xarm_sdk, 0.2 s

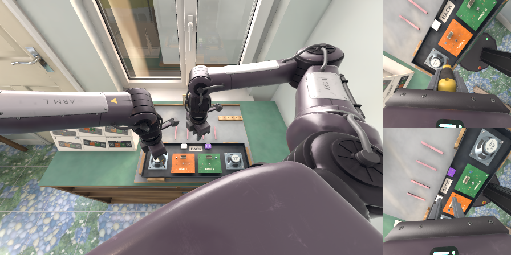R 403 -231 176, 0 1 -100, -100 0 0, 25. L 393 -49 198, -1 0 -100, -100 1 1, 32. Base. Head -30 55. Camera 117 -38 732, 49 -29 -82, -50 -87 0
right.set_servo_cartesian([402.8, -230.9, 176.4, -179.8, 0.4, -90.0])
right.set_gripper_position(193)
left.set_servo_cartesian([393.4, -48.9, 197.8, 179.7, 0.0, -90.8])
left.set_gripper_position(246)
base.move(0.0, 0.0, 0.0)
head.move(-30.0, 55.0)

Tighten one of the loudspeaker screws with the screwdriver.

right.set_servo_cartesian([403.3, -230.8, 176.5, -179.8, 0.4, -90.0])
left.set_servo_cartesian([392.3, -47.6, 194.1, 180.0, -0.1, -117.1])
left.set_gripper_position(4)
base.move(0.1, 0.0, 0.0)
